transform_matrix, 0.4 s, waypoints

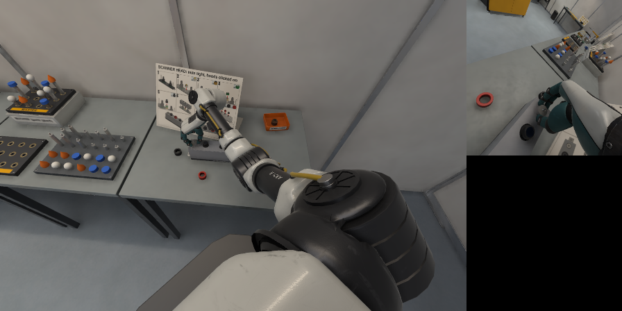R 570 -286 913, -1 -1 -100, 55 84 -1, 17, tips 15 31 124, 25 62 125, 7 63 125, -10 40 61, -21 40 55. Base. Head -41 53. Camera 49 -54 1539, 45 -40 -80, -66 -75 0
matrix: -0.837 0.547 -0.008 0.570 0.547 0.837 -0.007 -0.286 0.003 -0.011 -1.000 0.913; gripper: 0.017; thumb: 0.015 0.031 0.124; index: 0.025 0.062 0.125; middle: 0.007 0.063 0.125; ring: -0.010 0.040 0.061; little: -0.021 0.040 0.055
base: 0.000 0.000 0.000
head: -0.719 0.921

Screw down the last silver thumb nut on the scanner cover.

matrix: -0.203 0.979 -0.005 0.569 0.979 0.203 0.001 -0.285 0.002 -0.005 -1.000 0.913; gripper: 0.002; thumb: 0.017 0.049 0.119; index: 0.023 0.054 0.123; middle: 0.006 0.055 0.122; ring: -0.010 0.041 0.057; little: -0.021 0.040 0.052
